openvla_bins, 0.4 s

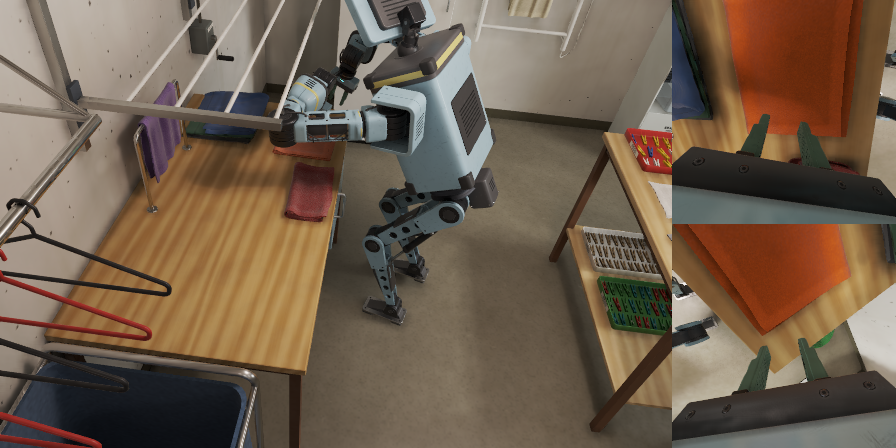R 3 -507 2148, -29 61 74, -84 -53 10, 40. L -105 -374 1998, -30 61 74, 85 52 -9, 40. Base. Camera 1994, 6 -72 -69

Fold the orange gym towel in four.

128 128 128 128 128 128 92 128 128 128 128 128 128 92 138 141 119
